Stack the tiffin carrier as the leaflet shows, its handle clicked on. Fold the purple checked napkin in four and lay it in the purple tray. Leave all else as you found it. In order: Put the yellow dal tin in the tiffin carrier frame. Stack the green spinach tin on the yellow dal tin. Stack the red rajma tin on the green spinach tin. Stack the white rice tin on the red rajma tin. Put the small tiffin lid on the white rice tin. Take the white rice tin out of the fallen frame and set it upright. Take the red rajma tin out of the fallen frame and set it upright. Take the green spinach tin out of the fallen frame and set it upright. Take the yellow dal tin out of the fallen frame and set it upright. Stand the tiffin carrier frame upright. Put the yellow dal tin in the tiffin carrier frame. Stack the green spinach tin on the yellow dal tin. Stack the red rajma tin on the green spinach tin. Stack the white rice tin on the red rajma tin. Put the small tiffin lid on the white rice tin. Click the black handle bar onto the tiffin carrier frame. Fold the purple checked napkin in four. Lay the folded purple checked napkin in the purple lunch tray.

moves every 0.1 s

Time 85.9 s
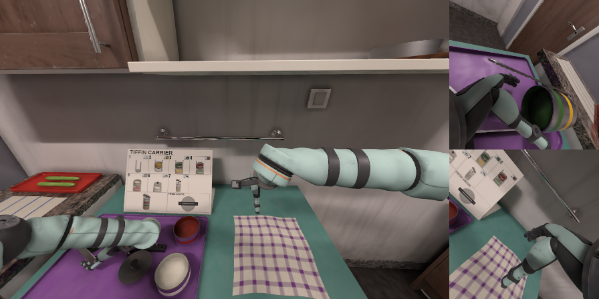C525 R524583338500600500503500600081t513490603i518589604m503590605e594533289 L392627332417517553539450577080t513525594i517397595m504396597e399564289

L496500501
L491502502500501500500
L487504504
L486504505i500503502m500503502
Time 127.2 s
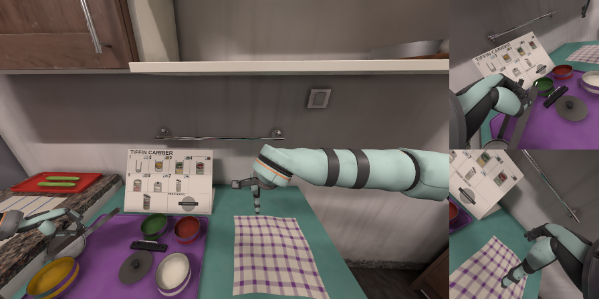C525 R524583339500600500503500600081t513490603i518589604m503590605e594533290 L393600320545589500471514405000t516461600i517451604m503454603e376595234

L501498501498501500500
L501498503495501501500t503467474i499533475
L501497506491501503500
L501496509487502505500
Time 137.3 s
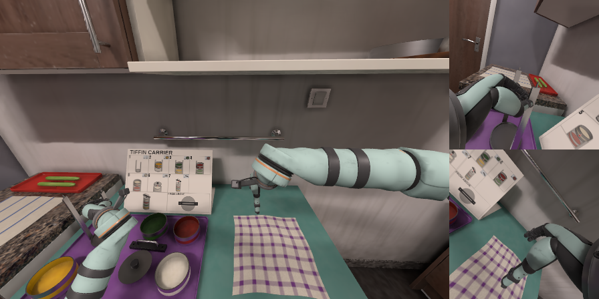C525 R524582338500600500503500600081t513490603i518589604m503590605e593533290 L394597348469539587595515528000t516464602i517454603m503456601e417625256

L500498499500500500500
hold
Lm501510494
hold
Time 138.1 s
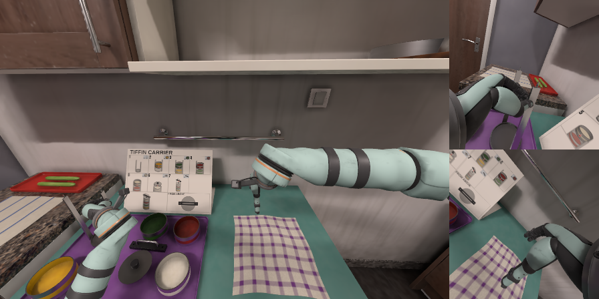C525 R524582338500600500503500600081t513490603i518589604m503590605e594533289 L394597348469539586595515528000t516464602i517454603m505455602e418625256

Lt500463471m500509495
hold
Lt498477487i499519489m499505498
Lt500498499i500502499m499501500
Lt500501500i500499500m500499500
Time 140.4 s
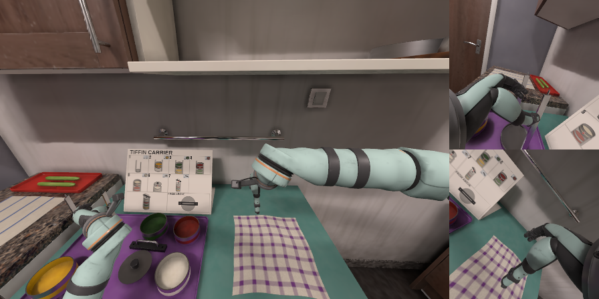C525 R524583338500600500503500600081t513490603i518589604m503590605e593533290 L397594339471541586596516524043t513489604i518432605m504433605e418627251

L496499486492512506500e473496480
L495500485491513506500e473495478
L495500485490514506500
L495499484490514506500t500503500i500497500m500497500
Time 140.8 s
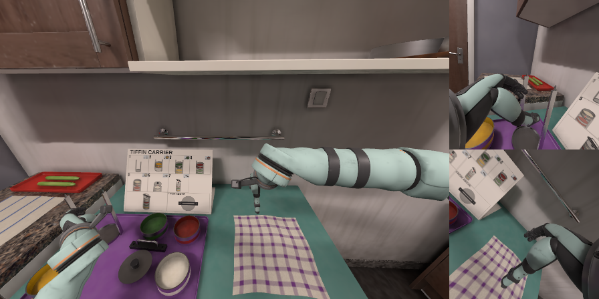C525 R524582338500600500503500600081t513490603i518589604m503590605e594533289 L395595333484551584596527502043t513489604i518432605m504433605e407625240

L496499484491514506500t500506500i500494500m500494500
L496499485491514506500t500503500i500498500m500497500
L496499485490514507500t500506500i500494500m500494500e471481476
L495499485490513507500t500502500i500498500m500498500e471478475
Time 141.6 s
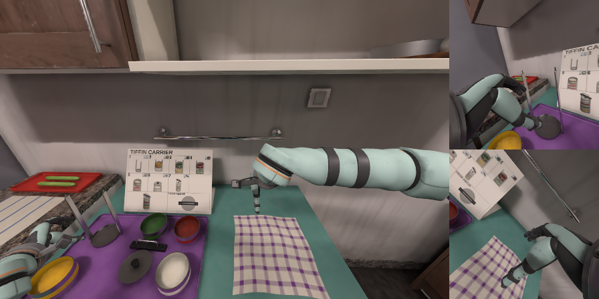C525 R524582339500600500503500600081t513490603i518589604m503590605e594533290 L392597320505574568580538453063t513498605i518422606m504423605e384608217

L493504491490514506500t500515497i500485497m500485498
L492505493491513506500t500517494i500484494m500483495
L491506494491513506500t500517492i500483491m500482492
L490507495490514506500t499513493
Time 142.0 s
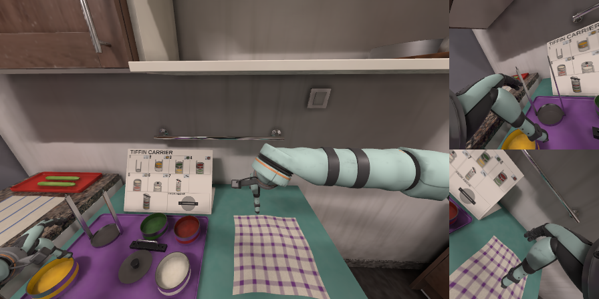C525 R524582339500600500503500600081t513490603i518589604m503590605e594533290 L388600317511583554564536432080t513517600i518404600m504403601e377595209

L490507496490514506500
L490507496491514506500t500503498m500498498
L490508495491514507500t501501499
L490508495491513507500
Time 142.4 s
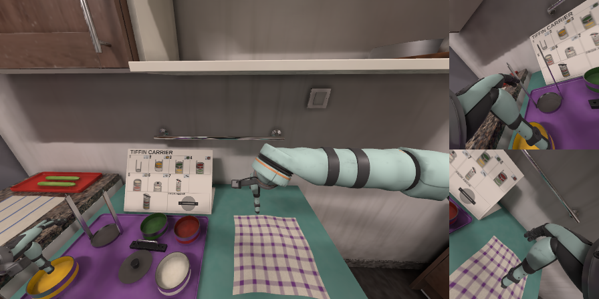C525 R524582339500600500503500600081t513490603i518589604m503590605e594533290 L383605315513592538544529415080t512525595i518397596m504396597e372583206

L490507496490513506500
L490508496490514506500
L491508496491514507500
L490508495491513507500
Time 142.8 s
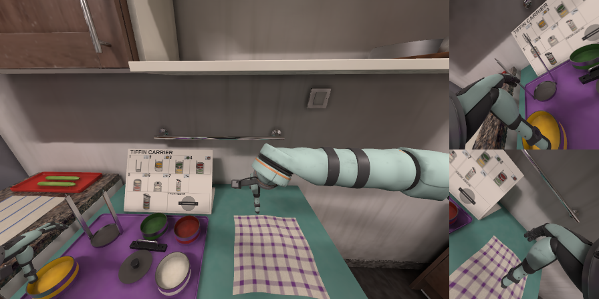C525 R524582339500600500503500600081t513490603i518589604m503590605e594533290 L379609313510597522522519404080t513525595i518397596m504396597e369572207

L490508495490513507500
L491508496490514506500e496481514
L493506497491513506500e496482513
L494505497493511506500
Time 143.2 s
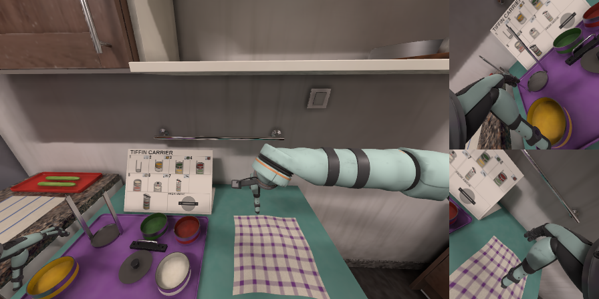C525 R524582339500600500503500600081t513490603i518589604m503590605e594533290 L374613311503600506501506400080t513525595i518397596m504396597e368564212

L496508497495508504500
L498510497497504502500
L499511498
L500511498
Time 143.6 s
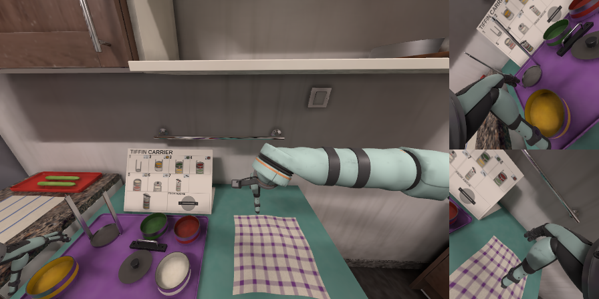C525 R524582338500600500503500600081t513490603i518589604m503590605e594533290 L372618310500600500493500400080t513525595i518397596m504396597e367563214

L501506498
L501500499
hold
hold
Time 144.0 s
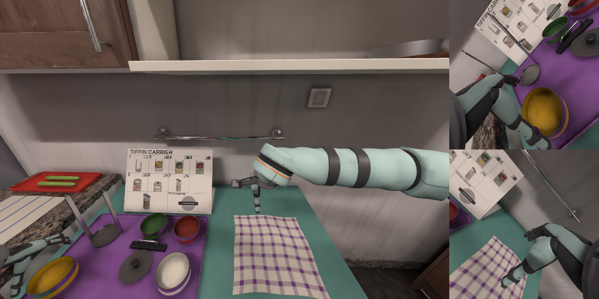C525 R524582338500600500503500600081t513490603i518589604m503590605e594533290 L372620310500600500493500400080t513525595i518397596m504396597e367564214

L501504499
L501511498t500498501i500502501m500502501
L501517498t500495503i500506503
L501520499t500498501i500503502
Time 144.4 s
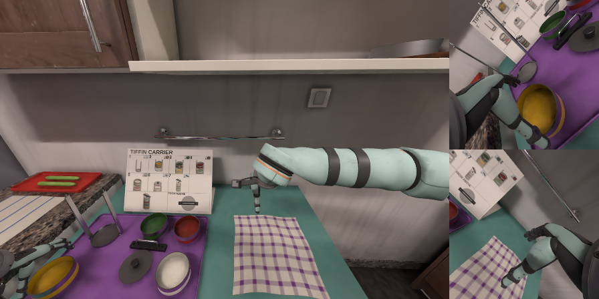C525 R524582338500600500503500600081t513490603i518589604m503590605e594533290 L372627310500600500493500400080t513522597i518400597m504398597e367567215

L500518499t500498501i500502501
L501512499t500491504i500506502m500504501
L501505499t500499501i500501500m500500501
Lt500494503i500505502m500502501
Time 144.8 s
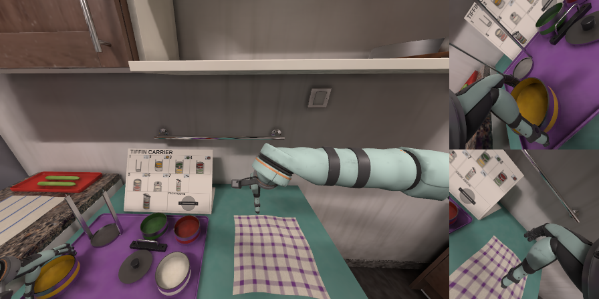C525 R524582338500600500503500600081t513490603i518589604m503590605e594533290 L372632310500600500493500400080t513519599i518403599m504399598e368570215

Lt500487505i500509504m500505502
Lt501479506i500515505m500509502
Lt501480505
Lt501480505i499516505m500506502
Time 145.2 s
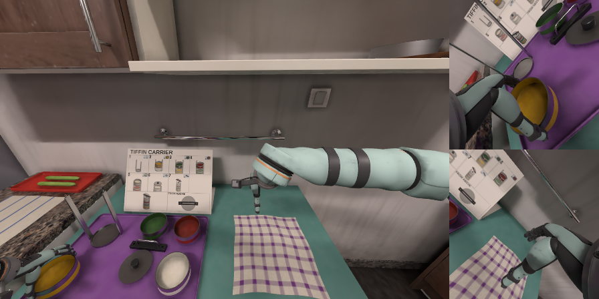C525 R524582339500600500503500600081t513490603i518589604m503590605e594533290 L372632310500600500493500400080t513513601i518405600m504405600e368570215

hold
Lt501481504i499517505
L501499498
hold
L501498499
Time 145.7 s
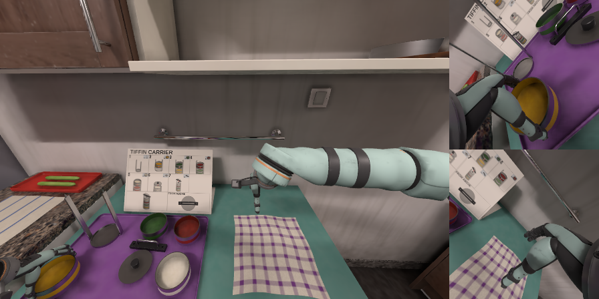C525 R524582338500600500503500600081t513490603i518589604m503590605e594533290 L372632310500600500493500400080t513513601i518405600m504405601e368570215

L501494499
L502489500
L506483509500498500500
L512480520500497500500
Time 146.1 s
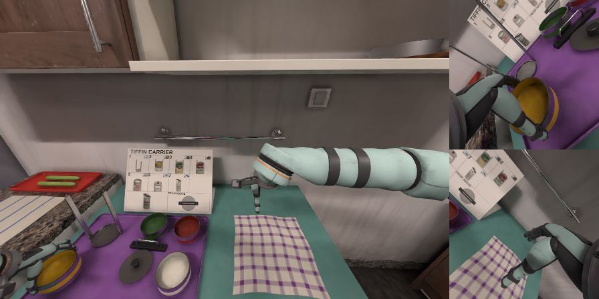C525 R524582338500600500503500600081t513490603i518589604m503590605e594533290 L374627313500600500495500400080t513513601i518405600m504405601e368568217

L518483530500497500500
L520487536500496500500e501500537
L518489535500496500500
L517491530501497500500
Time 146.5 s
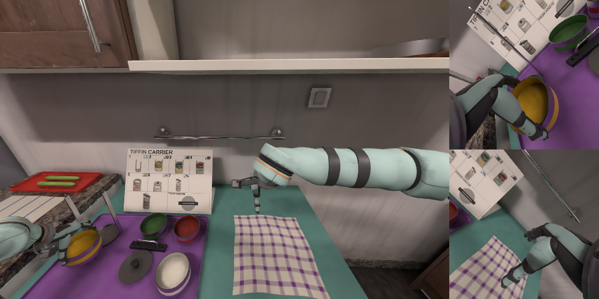C525 R524582338500600500503500600081t513490603i518589604m503590605e594533289 L381623328500600499501499400080t514513601i518405600m504405601e367567231

L513492520501498500500
L508494511t499482503m501506501
L504496504
hold
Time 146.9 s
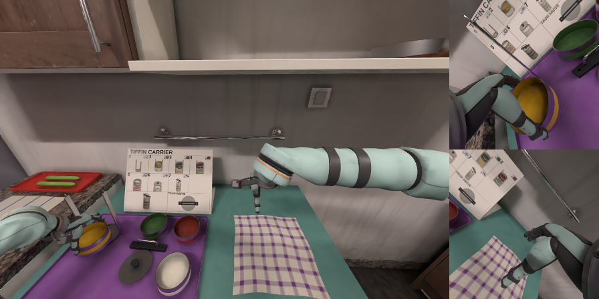C525 R524582338500600500503500600081t513490603i518589604m503590605e594533289 L384622333500600500502500400080t514512602i518405600m504405601e369570238

hold
L500499506
L498501513
L497504519501500500500
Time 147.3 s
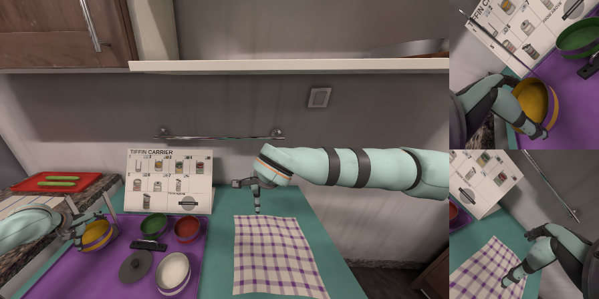C525 R524582338500600500503500600081t513490603i518589604m503590605e594533289 L383623337500600500502500400080t514512602i518405600m504405601e370572241

L496505524
L496505524501499501500t498484503i498518505
L497506519
L499507511
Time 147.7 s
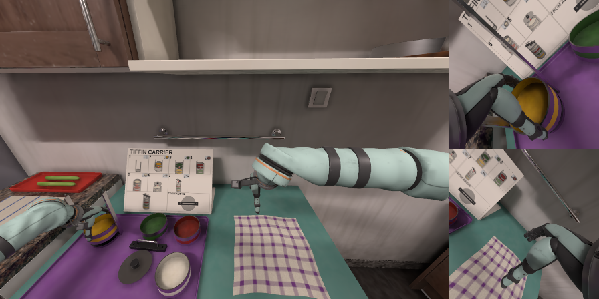C525 R524582338500600500503500600081t513490603i518589604m503590605e594533289 L381627347500600500503500400080t513513602i518405600m504405601e374579249

L501508503
L501506499
L500504498
L501501499501500500500
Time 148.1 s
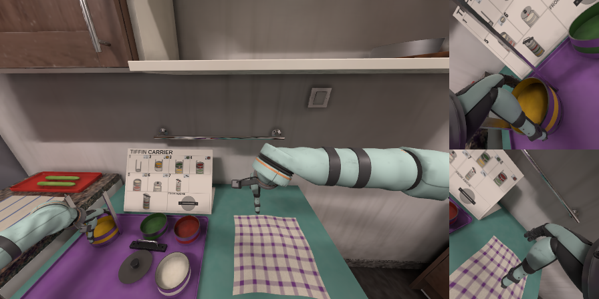C525 R524582338500600500503500600081t513490603i518589604m503590605e594533289 L381631348500600501503501400080t512513601i518405600m504405601e375582250

hold
L501498499
Lt501483504m500506502
L501499499t500486503i499513504m500505501
L501498499t500496501i500504501m500501500
Lt500500499i500499500m500499500
L501497499t500501499i500499499m500498499
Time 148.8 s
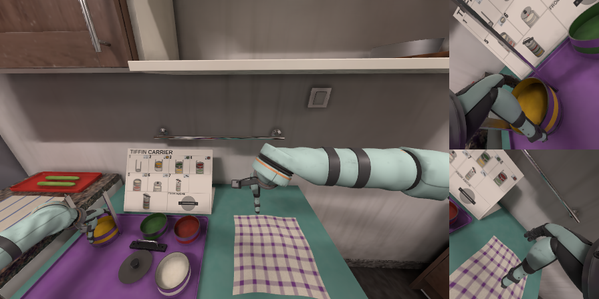C525 R524582338500600500503500600081t513490603i518589604m503590605e594533289 L381631348500600501503501400080t512514601i518404600m504404601e375582250

L501495499t500502499i500499499m500498498
L501490498t498502499i500498498m500497497
L501483497t499505498i500495497m500495497
L502475492t499507496i500495497
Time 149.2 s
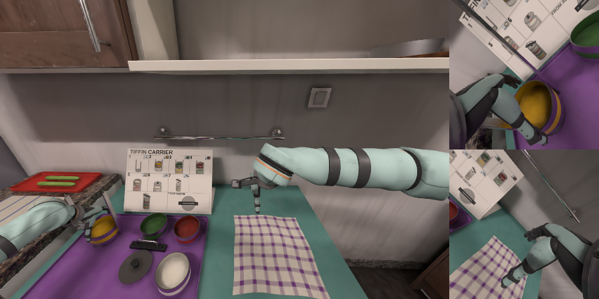C525 R524582338500600500503500600081t513490603i518589604m503590605e594533289 L381626347500600502503502400080t511518599i518400597m503400598e374580250

L503469483t501505497i500497499m500497500
L506477468t500504498m500498500
L509488455t502503498i500499499m500498499
L514493450i500499499e490469463
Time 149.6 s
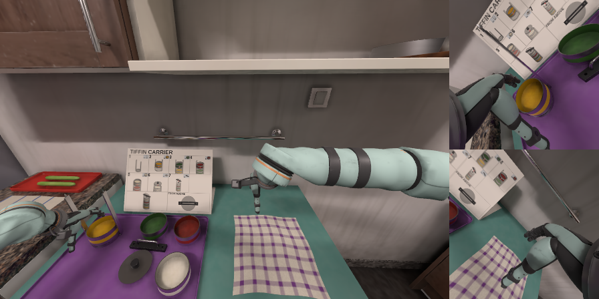C525 R524582338500600500503500600081t513490603i518589604m503590605e594533289 L384618332499600502503502400080t512524596i518398596m503397597e368567238

L521495453e494471469
L533497466e498483485
L544498482e501498502
L548499499
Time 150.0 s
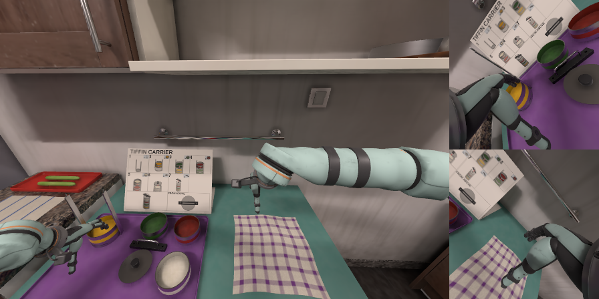C525 R524582338500600500503500600081t513490603i518589604m503590605e594533290 L400617321499600502503502400080t513525595i518397595m503397596e367559231

L546500511499499500500e506527532
L537499516499494499500
L528499518500488499500
L521500520500485500500
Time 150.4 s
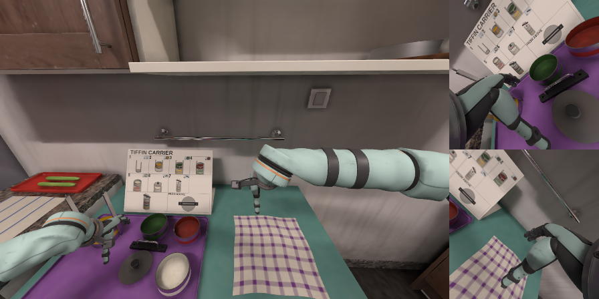C525 R524583339500600500503500600081t513490603i518589604m503590605e594533290 L415618329500600501516501401080t513525595i518397595m503397596e371573245

L518500523500483500500
L517500526500483500500
L517500527500483500500
L517501526501482500500
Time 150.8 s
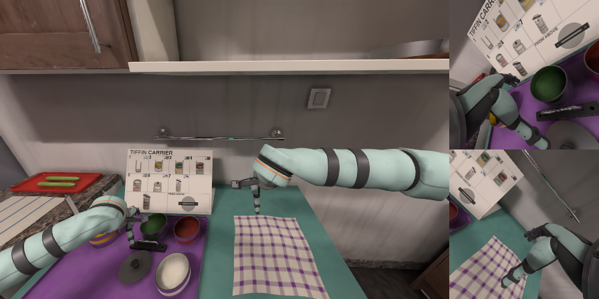C525 R524583338500600500503500600081t513490603i518589604m503590605e594533289 L422619341500600500541500409080t513525595i518397595m503397596e380582262

L516501526501483500500
L515500525500484500500
L514500522500485500500
L511500515501489501500
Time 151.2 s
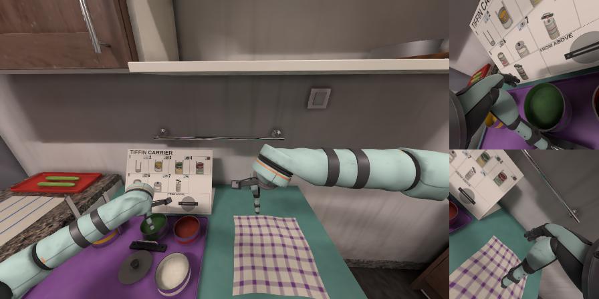C525 R524583338500600500503500600081t513490603i518589604m503590605e594533289 L428620352500600500562500421080t513525595i518397595m503397596e392587276

L507499508501494501500
L503498503500497500500
hold
hold
hold
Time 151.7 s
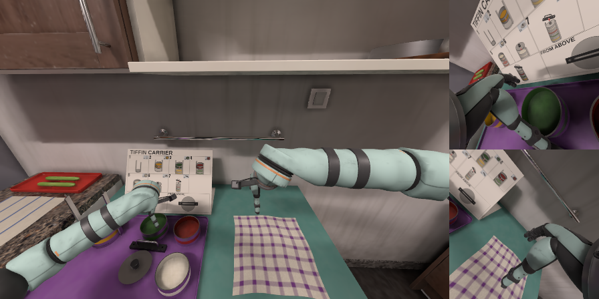C525 R524583338500600500503500600081t513490603i518589604m503590605e594533289 L429620353500600500565500424080t513525595i518397595m503397596e396587279

L500505498
L500512498t500498502i500502502m500502502
L500517498501500500500t500495503m500501501
L500520498t500498501i500502501m500501501
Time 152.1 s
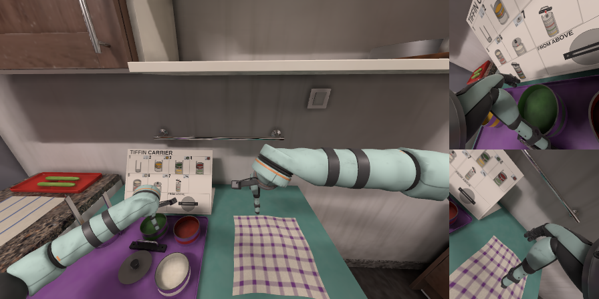C525 R524583338500600500503500600081t513490603i518589604m503590605e594533289 L429626353500600500565500424080t513523596i518398597m503398597e396590278

L500518499t500498500i500503501m500501500
L501512499t500491504i499508503m500504501
L501506499t500499501i500499500m500500501
L500501499t500494503i500504502m500503501
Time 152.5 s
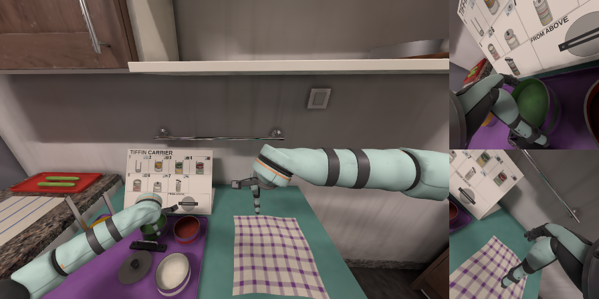C525 R524583338500600500503500600081t513490603i518589604m503590605e594533289 L429632353500600500565500424080t513518598i518403599m503400598e396592277

Lt501486505i500509503m500505502
Lt501479506i499514505m500508502
Lt501481505
Lt500480505i499515505m500506502
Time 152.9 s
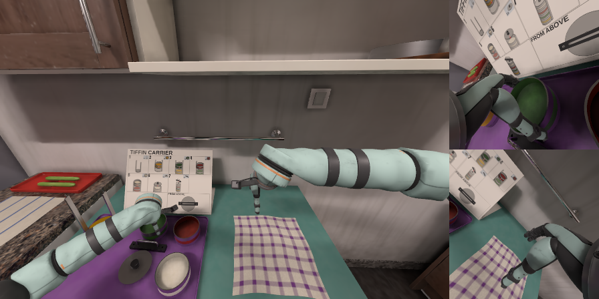C525 R524583338500600500503500600081t513490603i518589604m503590605e594533289 L429632353500600500565500424080t513513601i518404599m503404600e396592277

Li499516505m500506502
Li499517505m500507502
hold
hold
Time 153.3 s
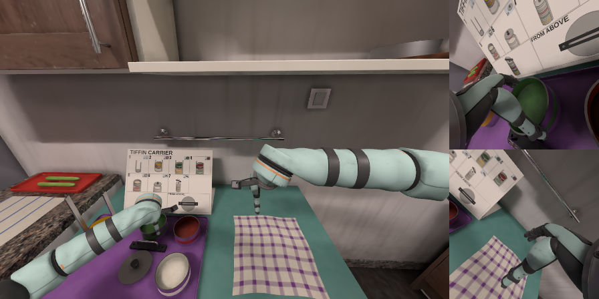C525 R524583338500600500503500600081t513490603i518589604m503590605e594533289 L429632353500600500565500424080t513513601i518404600m503405600e396592277

L501491499
L500482498
L499468496
L497458491500501500500
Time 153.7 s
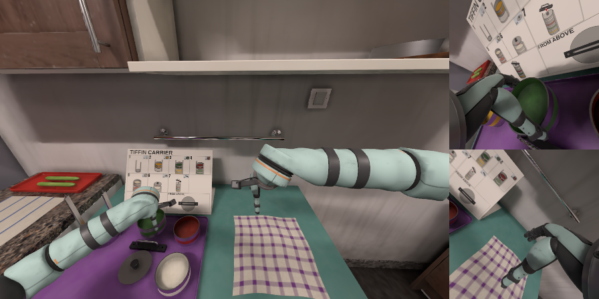C525 R524583338500600500503500600081t513490603i518589604m503590605e594533289 L428623352500600500565500424080t513513601i518405600m503405601e395590277

L492464482500506500500
L487476474500512500500
L482487466499516500500
L477495459499518500500
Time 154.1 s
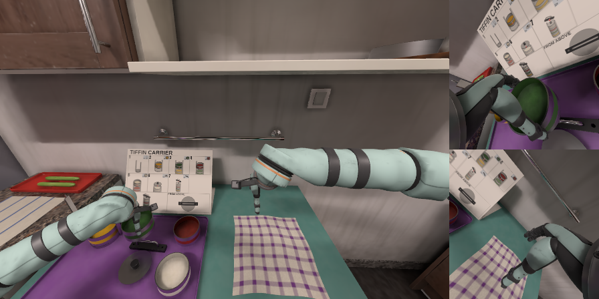C525 R524583338500600500503500600081t513490603i518589604m503590605e594533289 L422615340500600500549500413080t513513601i518405600m503405601e384583268

L476498456500518500500
L476498458500518500500
L474498467499518500500
L470498479499517500500
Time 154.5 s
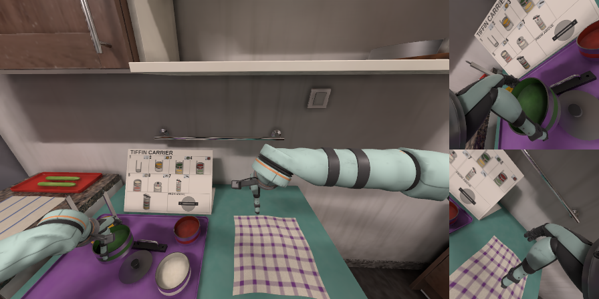C525 R524583339500600500503500600081t513490603i518589604m503590605e594533290 L410615324500600500523500403080t513513601i518405600m503405601e370573244

L462497495500514500500
L455497509500511500500
L455497518500509500500
L460497521500508501500e502511506
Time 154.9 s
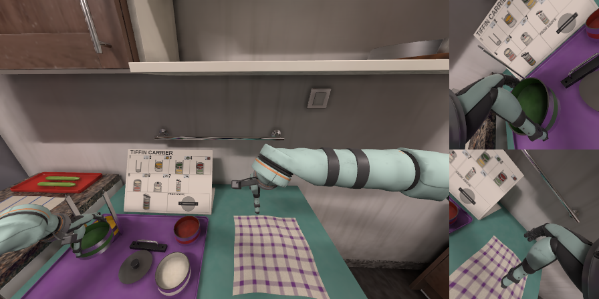C525 R524583339500600500503500600081t513490603i518589604m503590605e594533290 L391615329501600500507500400080t513513601i518405600m503405601e368566235

L472498516501506501500t499481504m501505502e502511507
L484498510501503501500e502507507
L493497504500501501500
hold
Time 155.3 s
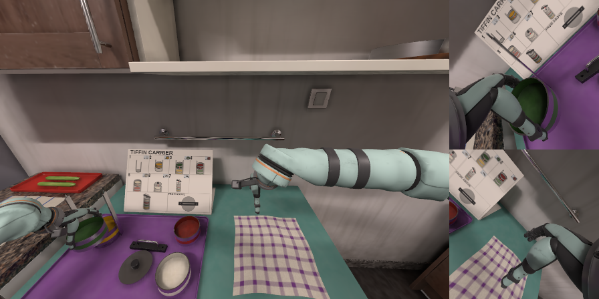C525 R524583338500600500503500600081t513490603i518589604m503590605e594533289 L384615333500600500502500400080t512513601i518405600m503405601e369569237

hold
hold
L500498505
L499498513501500501500
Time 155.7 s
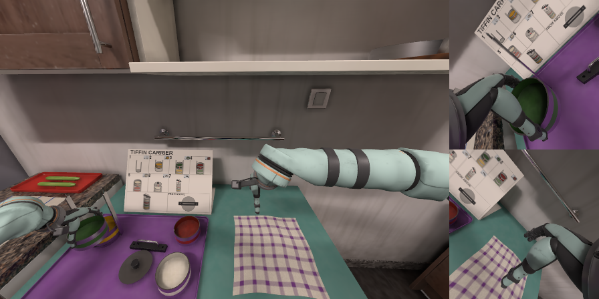C525 R524583339500600500503500600081t513490603i518589604m503590605e594533290 L384615335500600500502500400080t512513601i518405600m503405601e369570239

L497498520
L497498524
L497500523501500501500
L497501520
